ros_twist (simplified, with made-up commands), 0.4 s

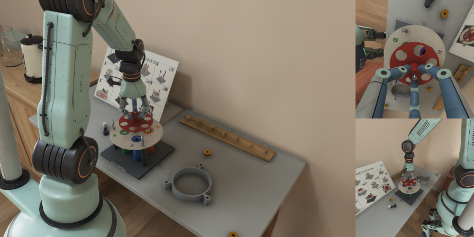R 329 117 186, -1 -1 -100, 97 -26 0, 19, tips 0 -17 146, 14 8 146, -16 9 146. Base. Camera -310 -558 847, 64 48 -59, 61 -79 1

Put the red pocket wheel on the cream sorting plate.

twist: {linear: {x: 0.000, y: 0.001, z: -0.009}, angular: {x: 0.00, y: 0.00, z: 0.00}}
gripper: {position: 0.004}
thumb: {thumb_x: 0.000, thumb_y: 0.000, thumb_z: 0.000}
index: {index_x: 0.000, index_y: 0.000, index_z: 0.000}
middle: {middle_x: 0.000, middle_y: 0.000, middle_z: 0.000}
cmd_vel: {linear: {x: 0.000, y: 0.000}, angular: {z: 0.000}}
